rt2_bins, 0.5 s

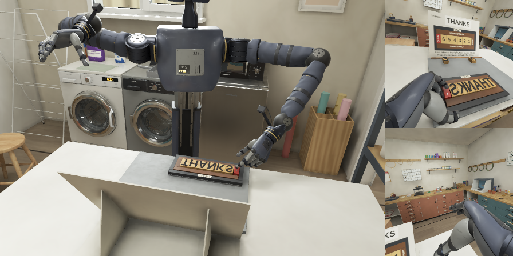R 442 -404 432, 74 21 -64, 51 -80 33, 96, tips 15 -12 123, 21 106 124, 4 106 125, -13 107 122, -28 104 102. L 455 173 63, -20 -68 -71, -96 28 -1, 40, tips 15 -9 124, 13 -85 125, 6 -44 74, -10 -41 66, -22 -39 60. Base. Camera 1309 -81 627, -89 8 -45, 7 100 3

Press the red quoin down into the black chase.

0 128 128 128 128 128 128 0 128 128 128 128 128 128 128 128 128 128 128 128 128 128 128 130 129 122 128 128 128 149 128 128 128 129 128 128 128 128 128 128 128 128 128 128 128 128 128 128
